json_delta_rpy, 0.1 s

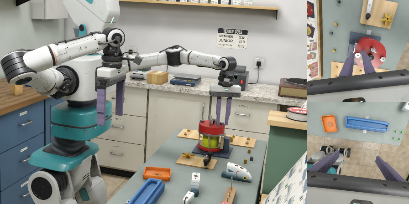R 320 -340 271, 0 0 -100, 0 -100 0, 128. L 594 248 142, 0 0 -100, -94 -33 0, 27. Base. Camera 877 -1585 654, -31 92 -23, 94 33 5

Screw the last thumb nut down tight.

{"left": {"rotation": {"roll": 0.0, "pitch": 0.0, "yaw": 1.4}, "grip": 0.06}}
